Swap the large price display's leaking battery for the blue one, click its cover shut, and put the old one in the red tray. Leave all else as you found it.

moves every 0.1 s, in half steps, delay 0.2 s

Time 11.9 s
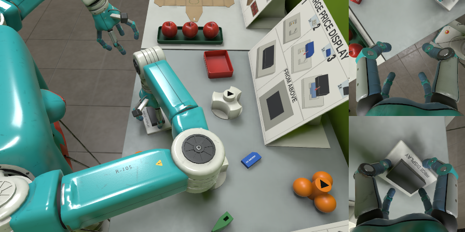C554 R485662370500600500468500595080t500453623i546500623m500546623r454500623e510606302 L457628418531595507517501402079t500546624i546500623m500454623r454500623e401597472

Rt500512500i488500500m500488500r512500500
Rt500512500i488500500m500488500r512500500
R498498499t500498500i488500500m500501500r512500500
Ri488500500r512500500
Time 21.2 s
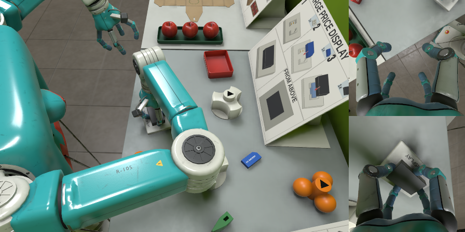C554 R485663370501600500468500595061t500463623i525500622m500538623r476500622e509607303 L457628418531595507518501402079t500546624i546500623m500454623r454500623e401597472

R498502499502500501500i459500468
R498508499504500500500
R499514497508500497500
R497518496512500495500
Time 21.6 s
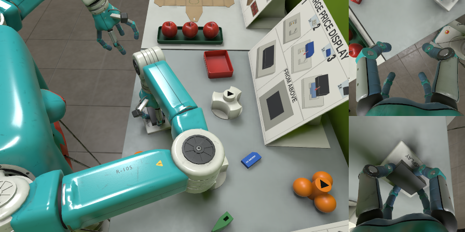C554 R485663370500600500468500595061t500463623i524500622m500538623r476500622e509607302 L457628418531595507518501402079t500546624i546500623m500454623r454500623e401597472

R497520496514502494500
R499520497516500495500
R499520497519500494500
R499520497519500494500
